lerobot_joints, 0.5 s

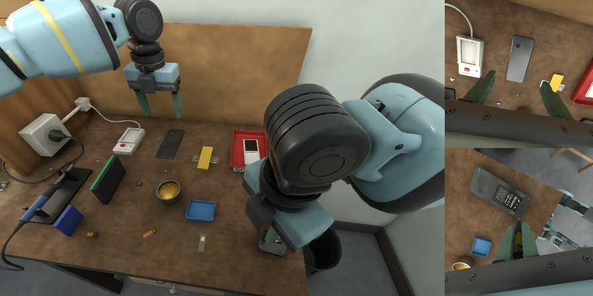R joints 123 22 -78 123 95 -100 -25, 375 -46 89, -1 1 -100, -81 -59 0, 12. L joints 135 30 -93 69 98 -95 39, 641 226 117, 0 0 -100, 1 -100 0, 76. Torso joints 270. Base. Head 8 45. Camera 235 11 412, 70 10 -71, 14 -99 0
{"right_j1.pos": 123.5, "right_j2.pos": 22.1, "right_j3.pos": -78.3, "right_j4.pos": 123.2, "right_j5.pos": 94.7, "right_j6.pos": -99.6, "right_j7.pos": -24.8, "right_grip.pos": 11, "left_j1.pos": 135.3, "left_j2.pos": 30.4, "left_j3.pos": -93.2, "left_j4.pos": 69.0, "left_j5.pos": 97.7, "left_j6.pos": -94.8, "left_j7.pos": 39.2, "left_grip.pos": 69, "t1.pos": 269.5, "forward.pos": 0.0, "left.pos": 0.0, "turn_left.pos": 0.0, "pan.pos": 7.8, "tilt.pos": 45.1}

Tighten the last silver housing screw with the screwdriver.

{"right_j1.pos": 124.9, "right_j2.pos": 22.3, "right_j3.pos": -79.5, "right_j4.pos": 123.3, "right_j5.pos": 95.3, "right_j6.pos": -98.4, "right_j7.pos": -85.4, "right_grip.pos": 0, "left_j1.pos": 135.4, "left_j2.pos": 30.5, "left_j3.pos": -93.2, "left_j4.pos": 69.1, "left_j5.pos": 97.7, "left_j6.pos": -94.9, "left_j7.pos": 39.2, "left_grip.pos": 69, "t1.pos": 268.9, "forward.pos": 0.0, "left.pos": 0.0, "turn_left.pos": 0.0, "pan.pos": 7.8, "tilt.pos": 45.1}
